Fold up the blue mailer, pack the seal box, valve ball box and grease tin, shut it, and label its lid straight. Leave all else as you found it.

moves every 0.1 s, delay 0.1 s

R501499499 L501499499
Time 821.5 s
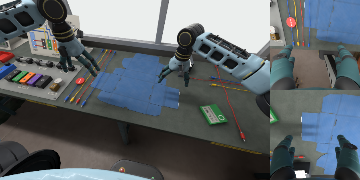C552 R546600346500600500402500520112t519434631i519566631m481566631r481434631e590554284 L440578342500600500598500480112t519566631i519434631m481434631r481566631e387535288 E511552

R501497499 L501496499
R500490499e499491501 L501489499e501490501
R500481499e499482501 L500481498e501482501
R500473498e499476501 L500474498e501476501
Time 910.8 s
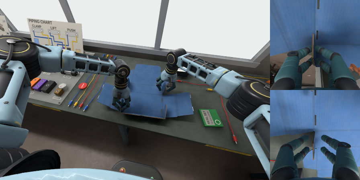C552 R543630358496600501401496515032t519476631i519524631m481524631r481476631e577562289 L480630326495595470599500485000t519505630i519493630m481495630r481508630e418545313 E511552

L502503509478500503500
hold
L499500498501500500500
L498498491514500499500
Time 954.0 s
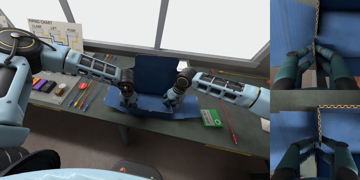C552 R548635333496600504401496514000t518503624i519515628m481507626r481493625e601563275 L490633330501600508599500486000t519506630i519491631m481495630r481511630e423541314 E511552

L500483499t500519500i500483500m500480500r500518500
L499467500t500523501i500480500m500477501r500519501
L493461501500500497500t500517501i500485501m500482501r500513501
L486465503499500494500i500493500
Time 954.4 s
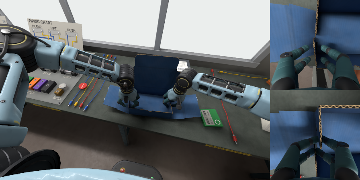C552 R549635333496600506401495513000t518504624i519516628m481507626r481493625e601563275 L489625330501600508599500486035t519526631i519475631m481476631r481527631e421538313 E511552

L474476506498501489500
L465485508497501485500i500499500m500498500r500501500
L459490509497501482500e439515464
L457492510497501481500e445517460
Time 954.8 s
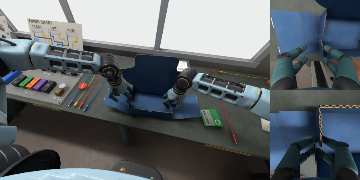C552 R549635333496600506401495513000t518504624i519516628m481507626r481493625e601563275 L480617332516598505598484485043t519530631i519471631m481471631r481529631e406537306 E511552

L457493510497501481500
L458494509497501481500
L458497509497501482500
L456502509497501483500
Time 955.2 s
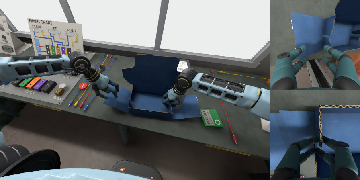C552 R549635333496600506401495513000t518504623i519516628m481507626r481493625e602563275 L465614336540592501591460485043t519530631i519471631m481470631r481530631e387544291 E511552

L454511508498501485500
L456518507499501488500
L469515504499500493500
L486508501
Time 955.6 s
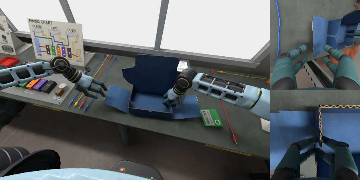C552 R549635333496600506401495513000t518504623i519516628m481507626r481493625e602563275 L449618339556583499582444485043t519530631i519471631m481470631r481530631e379551279 E511552

L497502499500500500500
L501500499
hold
hold
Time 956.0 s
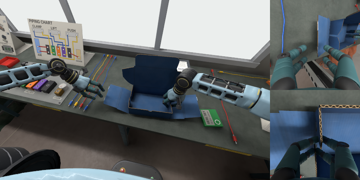C552 R549635333496600506401495513000t518504623i519516628m481507626r481493625e602563275 L447620339557582498581443486043t519530631i519471631m481470631r481530631e378552277 E511552

hold
hold
L501499500
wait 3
L499509500
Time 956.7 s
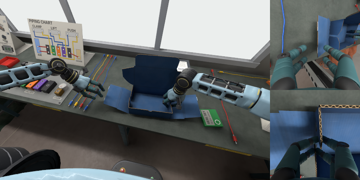C552 R549635333496600506401495513000t518504623i519516628m481507626r481493625e602563275 L447619340557582498581443485043t519530631i519471631m481470631r481530631e378552278 E511552

L497518501500501501500
L496524501
L495525502501501502500
L495525502
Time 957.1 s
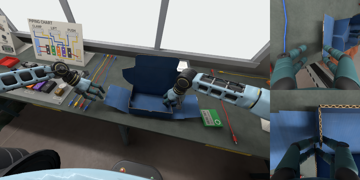C552 R549635333496600506401495513000t519504623i519516628m481507626r481493625e602563275 L446626340557582497581444485043t519530631i519471631m481470631r481530631e379552280 E511552

L497524502501501502500
L506516500e506499512
L515506498
L520494496500500499500
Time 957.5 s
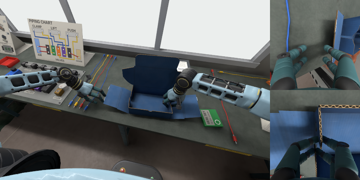C552 R549636333496600506401495513000t519504623i519516628m481507626r481493625e602563275 L447634341555583497582445483043t519530631i519471631m481470631r481530631e381553283 E511552

L521487496500500497500
L522483496500500496500
L525483496499500496500
L526484496499500497500
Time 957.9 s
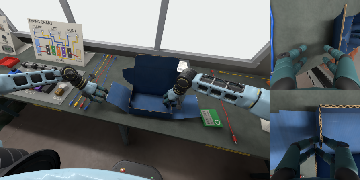C552 R549636333496600506401495513000t519504623i519517628m481507626r481493625e602563275 L454630340558582497580443484043t519530631i519471631m481470631r481530631e382552285 E511552

L528486495500500497500
L533486494500500497500
L539485493500500497500
L540486494499500496500r500500499e513493517
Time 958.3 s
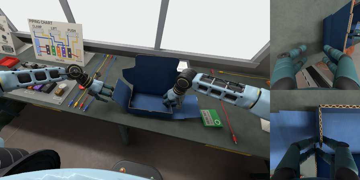C552 R549636333496600506401495513000t519504623i519517628m481507626r481493625e602563275 L463625338560580497578440484043t519530631i519471631m481470631r481530631e384552287 E511552

L537489494499500496500
L524494496
L511497497
Lr500500501
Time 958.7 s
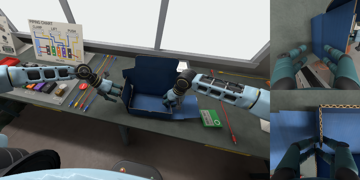C552 R549637333496600506401495513000t519504623i519517628m481507626r481493625e601564275 L476622336564577496576437485043t519530631i519471631m481470631r481529630e387550293 E511552

hold
hold
L507499499
L514498498500501499500t499500500
L521499497
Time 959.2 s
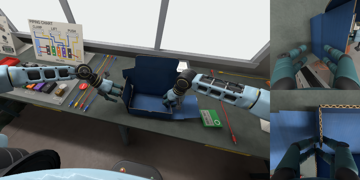C552 R549637333496600506401495513000t519504623i519517628m481507626r481493625e602564275 L477622336564577496576436485043t519529631i519471631m481470631r481530631e388550293 E511552

L522501497
L516502497t500501500
hold
Lr500502500
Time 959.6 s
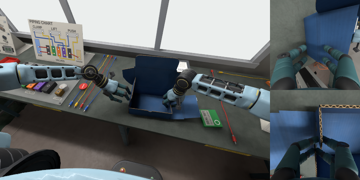C552 R549637333496600506401495513000t519504623i519517628m481507626r481493625e602564275 L484622336564576495575436484042t518529631i519471631m481470631r481528631e392550297 E511552

Lr500503500
hold
L502500499
L508501498t501500500r500504500
L515503497
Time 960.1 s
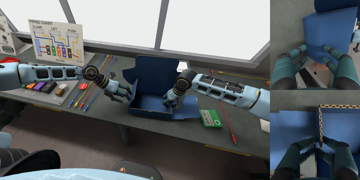C552 R549637333496600506401495513000t519504623i519517628m481507626r481493625e602564275 L485622335565576495575435484043t518530631i519471631m481470631r481528631e392550297 E511552

L521507496
L524509495501499501500r500505501e519497516
L520510495502499506500r500506501
L513508496502499512500
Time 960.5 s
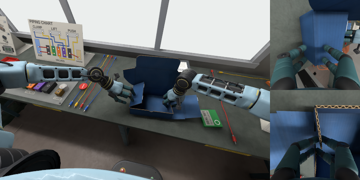C552 R549636333496600506401495513000t518504623i519517628m481507626r481493625e602564275 L491624335564576495575436484043t519530631i519471631m481470631r481527630e396550301 E511552

L507507497503499517500r500504501e524485516
L505507497503499518500r500502501e524490515
L504507498503498517500e522493513
L504507499503498516500t499500500r500500501e524493513
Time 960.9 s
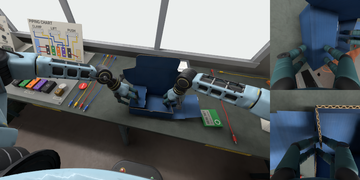C552 R549636333496600506401495513000t518504623i519517628m481507626r481493625e601563275 L494626333551586498585450483043t519530631i519471631m481470631r481533631e403544306 E511552

L504507500503499516500r500499501e527491513
L504508500503499516500r500498501e530490513
L503509500503499516500e534491513
L503510499503499517500r500497500
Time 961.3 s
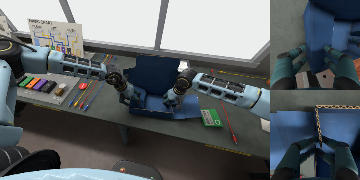C552 R549636333496600506401495513000t518504623i519517628m481507626r481493625e602563275 L494629333535594501592465483043t518530631i519471631m481470631r481533632e412541311 E511552

L502511499503499517500r500497500
L502511499503499516500
L501507499502499511500r500497500
Lr500497499
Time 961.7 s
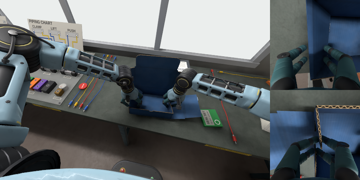C552 R549636333496600506401495513000t518504623i519517628m481507626r481493625e601563275 L495632333515599504598485484043t518530631i519471631m481470631r481532632e424539314 E511552

Lr500497499
L499501500r500497499
hold
hold
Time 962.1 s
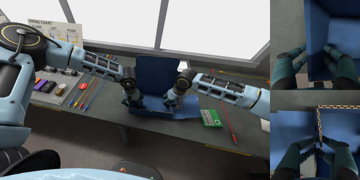C552 R549636333496600506401495513000t518504623i519517628m481507626r481493625e601563275 L495634333509599506599492485043t518530631i519471631m481470631r481530631e427538315 E511552

L498500499500500502500t500495500i500505500m500505500r500499500
L497500499501500504500r500500501
L496501500t500498500i500505500m500505500
L496501500t500501500i500502500m500501500
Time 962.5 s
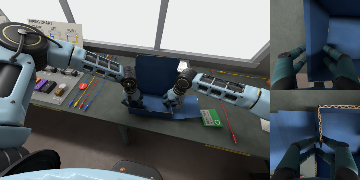C552 R548636333496600506401495513000t518504623i519517628m481507626r481493625e601563275 L495634333506600506599495484038t518527631i519473631m481473631r481530631e428538315 E511552

L495500500t500494499i500508498m500508498r500490498
L495500500i500508498r500490498
L495500500t500493499m500507498
L495500500t500493498i500508498m500507498r500491498e496505500
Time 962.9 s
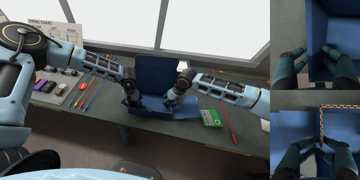C552 R548636333496600506401495513000t518504623i519517628m481507626r481493625e601563275 L493634334505600506599496484031t518525631i519478630m481478630r481527631e428538315 E511552

L496499500t500493498i500508498m500508498r500491498e494507500
L496499500t500492498i500509497m500508498r500490497e494508500
L496499500499500497500t500493498i500509497m500508498r500490497e490508499
L496499499499500494500t500492498i500509497m500509498r500490497
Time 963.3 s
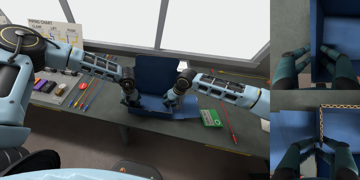C552 R548636333496600506401495513000t518504623i519517628m481507626r481493625e601563275 L492634334505600507599496484019t518520630i519484629m481484629r481521630e425540315 E511552

L496499499499500491500t500492498i500510497m500509497r500489497
L497500499499501488500t500491498i500510497m500510497r500488497
L497500500498501488500t500490497i500510496r500486495
L498500500498501489500i500511496m500511496r500485495
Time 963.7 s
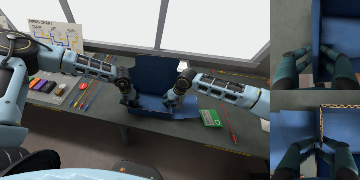C552 R548636333496600506401495513000t519504623i519517628m481507626r481493625e601563275 L491634334515599505598486484016t518519630i519486629m481486629r481520630e419542313 E511552

L499499499499500492500t500488496i500512496m500512496r500484494
Lt500488495i500513495m500513495r500482493
hold
Lt500486495i500515494m500515494r500480492
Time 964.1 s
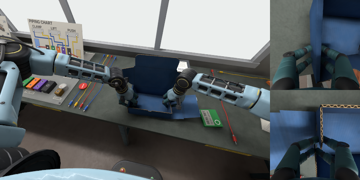C552 R548636333496600506401495513000t519504623i519517628m481507626r481493625e602563275 L491634334524597503596476484015t518518630i519487629m481487629r481519630e414544311 E511552

Lt500486495i500516493m500516493r500480491
Li500517492m500517492r500480490
Lt500487494i500518491m500518491r500481490
Li500519491m500519491r500481491
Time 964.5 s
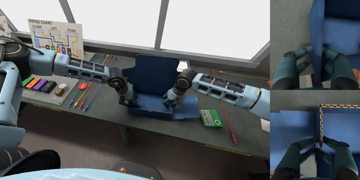C552 R549636333496600506401495513000t519504623i519517628m481507626r481493625e602563275 L491634334525597503596476484011t518515629i519488628m481488628r481515629e413544311 E511552

L500499499499501498500t500487494i500521490m500521490r500480490
L499499499499501492500t500486494i500521490m500521490r500480490
L499499500498501489500t500485494i500522489m500522489r500478489
L499499500499500489500t500484493i500522488m500522488r500477487
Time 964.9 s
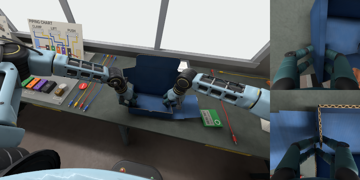C552 R549636333496600506401495513000t519504623i519517628m481507626r481493625e601563275 L491634334528596502595473483004t518512628i519491628m481491627r481512628e412545311 E511552

L499499500499500492500t500483492i500523487m500522487r500475486
Lt500482490m500523486r500474484
L501499498500500501500t500481490i500524486m500524486r500473484
L502498498501500509500t501480489i500525485m500525485r500471482
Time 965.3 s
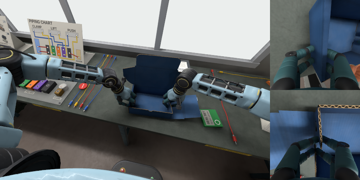C552 R549636333496600506401495513000t518504623i519517628m481507626r481493625e602563275 L491634334537593501592463484004t518513629i519492628m481492627r481512629e407547308 E511552

L502498498502499513500
L502499499502499510500t500479488i500527483m500526483r500470480
Lt500479488i500528482m500527482r500469479
Lt500478488i500529481m500529481r500469479
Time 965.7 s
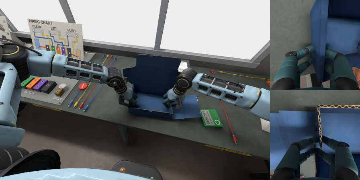C552 R549636333496600506401495513000t518504623i519517628m481507626r481493625e601563275 L491634334526596503595475484003t519512628i519492628m481492628r481512628e412545311 E511552

Lt500478487i500530480m500530480r500468478
L500499499t500477487i500531479m500530479r500467477
Lt500477486i500531478m500531478r500467476
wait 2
L499499499
hold
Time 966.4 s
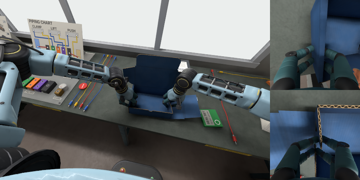C552 R549636333496600506401495513000t518504623i519517628m481507626r481493625e601563275 L491634334525597503596476484003t518512628i519492628m481492628r481511628e413544311 E511552

hold
hold
L501500499501500506500t500479488i500528482m500528481r500469479
L502502499502499513500t500483491i500523487m500523487r500474484
L503503499503499517500t500486493i500519490m500519490r500478488e536491511
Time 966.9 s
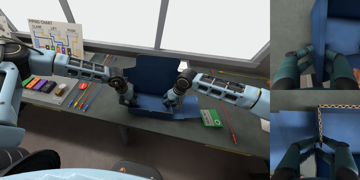C552 R549636333496600506401495513000t518504623i519517628m481507626r481493625e602563275 L491634334523597503596478484003t518511628i519492628m481492628r481511628e414544312 E511552

L503504498503499517500t500488495i500516492m500517492r500482490
L502505499502499514500t500490496i500515493m500515493r500485492
L502507499501499510500t500492497i500514493m500514493r500487493
L501507499501499506500i500513494m500513494r500489495
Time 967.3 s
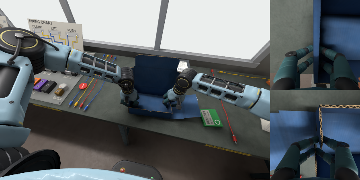C552 R549636333496600506401495513000t518504623i519517628m481507626r481493625e601563275 L491635334503600507599498484004t518510628i519490629m481490629r481510627e425541315 E511552

Lt500494498r500490496
L499504499500500500500i500514493m500514493
L499502499499500498500m500513493
L499501499m500513494
